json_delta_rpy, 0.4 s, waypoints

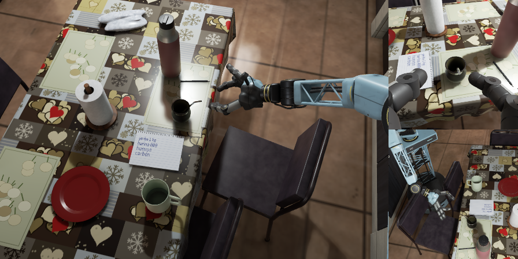R 910 -84 265, 67 56 -49, 61 -79 -7, 61, tips 0 -51 176, 30 123 159, 0 33 178, -30 123 159. Camera 365 343 1281, 41 -24 -88, -51 -86 0

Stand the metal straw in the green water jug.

{"arm": {"position": {"x": 53.4, "y": 31.2, "z": -46.5}, "rotation": {"roll": -3.0, "pitch": 0.5, "yaw": -1.0}, "grip": 0.27, "thumb": {"thumb_x": 0.0, "thumb_y": 18.2, "thumb_z": 0.1}, "index": {"index_x": 0.0, "index_y": 1.9, "index_z": -2.1}, "middle": {"middle_x": 0.0, "middle_y": -3.0, "middle_z": 0.0}, "ring": {"ring_x": 0.0, "ring_y": 1.9, "ring_z": -2.1}}}
